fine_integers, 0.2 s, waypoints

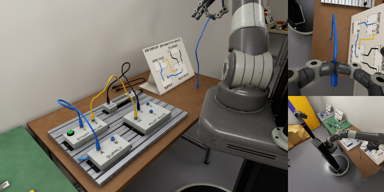R 232 -584 437, 14 29 -95, 95 -31 5, 0, tips 0 -14 158, 30 95 176, 0 7 161, -30 95 176. Base. Camera 137 617 590, 34 -80 -50, -92 -39 -1
23227,-58352,43699,-23908,-17460,-4339,0,0,-1402,15824,3034,9467,17582,0,693,16069,-3034,9491,17644,0,0,0

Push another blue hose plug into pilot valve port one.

23094,-57169,47047,-25119,-15010,-4795,0,0,-17,14872,3034,9531,17553,0,-1674,14379,-3034,9513,17644,-20,1,2
